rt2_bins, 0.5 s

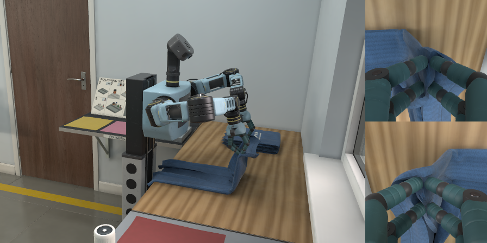R 409 -94 210, 28 0 -96, -96 0 -28, 0, tips 19 -10 129, 19 6 128, -19 7 129, -19 -7 129. L 410 118 210, 28 0 -96, 96 0 28, 0, tips 18 11 129, 19 -5 128, -19 -8 129, -19 7 129. Base. Camera 543 -1550 779, -26 92 -30, 96 28 5

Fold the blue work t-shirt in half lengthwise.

0 96 129 157 129 112 128 255 128 128 128 128 128 128 128 128 128 128 128 128 95 128 157 127 112 128 255 128 128 128 128 128 128 128 128 128 128 128 128 128 128 128
